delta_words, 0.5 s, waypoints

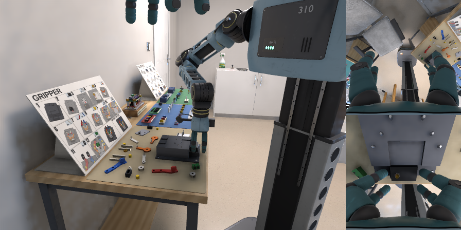R 102 374 682, 0 100 0, 16 0 99, 57, tips 19 -36 119, 19 37 120, -19 36 118, -19 -35 118. L -17 -46 294, 0 100 0, -50 0 87, 112, tips 19 66 131, 19 -66 131, -19 -66 131, -19 66 131. Base. Camera 401, 0 33 94, 100 0 0

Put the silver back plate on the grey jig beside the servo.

R left 4 up 33 away 11 cw 7 close 24t500511491i500488490m500488491r500512491 L right 0 tipaway 0 B500500500
